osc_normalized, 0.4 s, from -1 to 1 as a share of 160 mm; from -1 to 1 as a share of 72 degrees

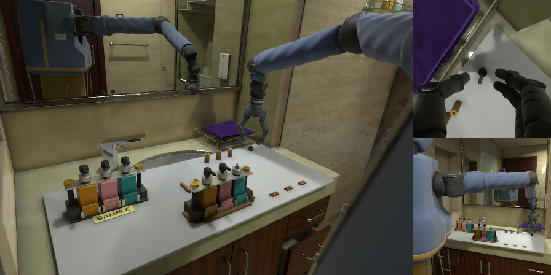R 764 -828 876, -1 0 -100, -93 -38 0, 52, tips 0 -38 177, 15 37 178, -15 37 178. Base. Camera 133 241 1348, 61 -70 -37, -74 -67 6

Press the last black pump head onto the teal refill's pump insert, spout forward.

[-0.002, -0.001, -0.116, 0.000, 0.000, 0.000, 0.57, 0.000, 0.069, 0.000, 0.000, -0.070, 0.000, 0.000, -0.071, 0.000, 0.000, 0.000, 0.000]
